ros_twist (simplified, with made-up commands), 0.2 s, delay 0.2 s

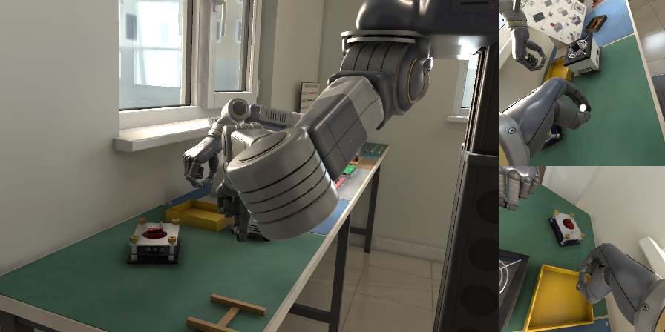R 529 -37 96, 2 8 -100, 35 93 9, 0, tips 16 40 106, 19 51 108, 7 44 68, -10 41 60, -21 40 55. L 335 122 68, -1 0 -100, -48 88 0, 14, tips 15 -32 124, 23 -61 125, 6 -61 125, -10 -43 56, -22 -41 51. Base. Camera 6 882 386, 38 -90 -21, -92 -40 5

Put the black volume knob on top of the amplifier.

right_twist: {linear: {x: 0.000, y: 0.000, z: 0.000}, angular: {x: 0.00, y: 0.00, z: 0.00}}
right_gripper: {position: 0.000}
right_thumb: {thumb_x: 0.000, thumb_y: 0.000, thumb_z: 0.000}
right_index: {index_x: 0.000, index_y: 0.000, index_z: 0.000}
right_middle: {middle_x: 0.000, middle_y: 0.000, middle_z: 0.000}
right_ring: {ring_x: 0.000, ring_y: 0.000, ring_z: 0.000}
right_little: {little_x: 0.000, little_y: 0.000, little_z: 0.000}
left_twist: {linear: {x: 0.124, y: 0.005, z: 0.035}, angular: {x: -0.04, y: -0.01, z: 0.70}}
left_gripper: {position: 0.000}
left_thumb: {thumb_x: 0.000, thumb_y: 0.000, thumb_z: 0.000}
left_index: {index_x: 0.000, index_y: 0.000, index_z: 0.000}
left_middle: {middle_x: 0.000, middle_y: 0.000, middle_z: 0.000}
left_ring: {ring_x: 0.000, ring_y: 0.000, ring_z: 0.000}
left_little: {little_x: 0.000, little_y: 0.000, little_z: 0.000}
cmd_vel: {linear: {x: 0.000, y: 0.000}, angular: {z: 0.00}}
